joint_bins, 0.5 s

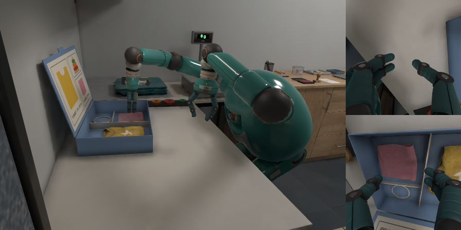R joints 144 36 -84 50 95 -106 -42, 658 -85 867, 5 -21 -98, 7 98 -21, 87, tips 0 -53 146, 12 51 147, -12 52 147. L joints 138 78 -60 124 -62 105 55, 409 170 901, 9 1 -100, 88 -47 7, 35, tips 0 27 145, 12 -26 146, -12 -26 146. Torso joints 225. Base. Camera 732 903 1243, -25 -88 -40, -97 26 4

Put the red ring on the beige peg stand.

124 202 143 228 150 137 162 186 128 128 128 128 128 128 128 128 128 128 128 128 128 128 128 128 72 128 128 128 128 128 128 128 128 128 128 128 128 128
